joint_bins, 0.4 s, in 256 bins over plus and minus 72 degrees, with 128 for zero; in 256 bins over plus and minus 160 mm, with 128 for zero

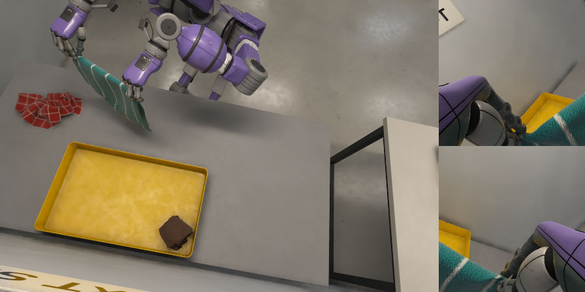R joints 154 42 -77 96 71 -87 53, 599 -153 1177, 30 0 -95, 95 0 30, 0, tips 21 34 125, 23 51 126, 6 48 126, -13 47 121. L joints 153 32 -77 94 68 -90 59, 596 86 1176, 31 0 -95, -95 0 -31, 0, tips 12 -36 125, 26 -47 125, 5 -53 126, -13 -47 122. Torso joints 290. Base. Camera 856 472 1882, -36 -11 -93, -55 82 12

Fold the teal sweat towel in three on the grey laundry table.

128 128 128 128 128 128 128 0 128 128 128 128 128 128 128 128 128 128 128 128 128 128 128 128 128 128 128 0 128 128 128 128 128 128 128 128 128 128 128 128 128 149 75 139
